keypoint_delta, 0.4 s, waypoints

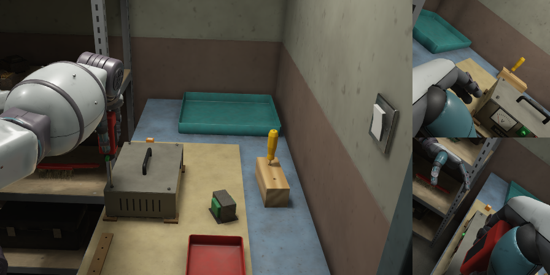R -240 496 948, -1 100 2, 0 -2 100, 36, tips 22 28 153, 34 84 154, 9 84 154. L -395 613 1231, 56 39 -73, -80 0 -60, 105, tips 21 5 153, 30 -121 155, 6 -121 154. Base. Camera 1549, 1 45 89, 100 -3 0

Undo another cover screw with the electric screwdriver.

R501512500499500514499501483t503535489i498483495m499484494 L500500500t500500500m500500500
